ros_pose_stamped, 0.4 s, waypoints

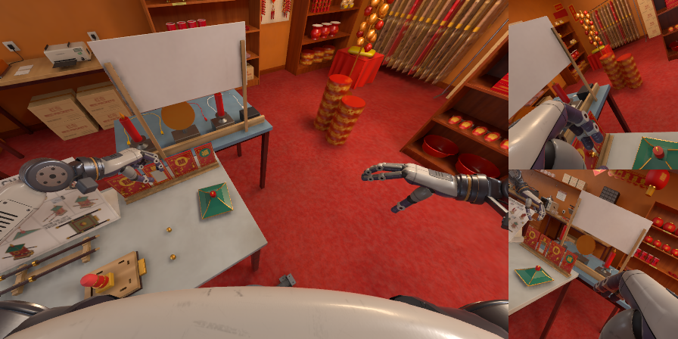R 370 -351 1118, 10 47 -88, 64 64 42, 96, tips 15 -12 123, 21 106 124, 4 106 125, -13 107 122, -28 104 102. L 462 325 1087, 18 -31 -93, -85 43 -31, 27, tips 15 -25 124, 24 -67 126, 6 -67 125, -10 -40 66, -21 -39 59. Base. Head 0 51. Camera 126 0 1525, 63 0 -78, 0 -100 0
right_pose: {position: {x: 0.3702, y: -0.3509, z: 1.1178}, orientation: {x: -0.343, y: -0.906, z: -0.246, w: 0.037}}
right_gripper: {position: 0.0960}
right_thumb: {thumb_x: 0.0150, thumb_y: -0.0121, thumb_z: 0.1230}
right_index: {index_x: 0.0211, index_y: 0.1057, index_z: 0.1242}
right_middle: {middle_x: 0.0040, middle_y: 0.1064, middle_z: 0.1253}
right_ring: {ring_x: -0.0125, ring_y: 0.1068, ring_z: 0.1216}
right_little: {little_x: -0.0281, little_y: 0.1044, little_z: 0.1022}
left_pose: {position: {x: 0.4616, y: 0.3252, z: 1.0869}, orientation: {x: 0.503, y: -0.845, z: 0.182, w: 0.003}}
left_gripper: {position: 0.0267}
left_thumb: {thumb_x: 0.0147, thumb_y: -0.0253, thumb_z: 0.1242}
left_index: {index_x: 0.0242, index_y: -0.0670, index_z: 0.1255}
left_middle: {middle_x: 0.0065, middle_y: -0.0669, middle_z: 0.1253}
left_ring: {ring_x: -0.0101, ring_y: -0.0399, ring_z: 0.0663}
left_little: {little_x: -0.0214, little_y: -0.0387, little_z: 0.0593}
base: {forward: 0.0000, left: 0.0000, turn_left: 0.000}
head: {pan: 0.001, tilt: 0.895}

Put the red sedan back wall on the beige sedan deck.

right_pose: {position: {x: 0.3698, y: -0.3509, z: 1.1181}, orientation: {x: -0.343, y: -0.905, z: -0.247, w: 0.037}}
right_thumb: {thumb_x: 0.0149, thumb_y: -0.0120, thumb_z: 0.1231}
right_index: {index_x: 0.0211, index_y: 0.1056, index_z: 0.1243}
right_middle: {middle_x: 0.0039, middle_y: 0.1063, middle_z: 0.1253}
right_ring: {ring_x: -0.0126, ring_y: 0.1067, ring_z: 0.1216}
right_little: {little_x: -0.0282, little_y: 0.1043, little_z: 0.1022}
left_pose: {position: {x: 0.5210, y: 0.3085, z: 1.0691}, orientation: {x: 0.602, y: -0.785, z: 0.144, w: -0.018}}
left_gripper: {position: 0.0214}
left_thumb: {thumb_x: 0.0152, thumb_y: -0.0278, thumb_z: 0.1237}
left_index: {index_x: 0.0237, index_y: -0.0650, index_z: 0.1250}
left_middle: {middle_x: 0.0065, middle_y: -0.0653, middle_z: 0.1248}
left_ring: {ring_x: -0.0102, ring_y: -0.0409, ring_z: 0.0663}
left_little: {little_x: -0.0212, little_y: -0.0388, little_z: 0.0593}
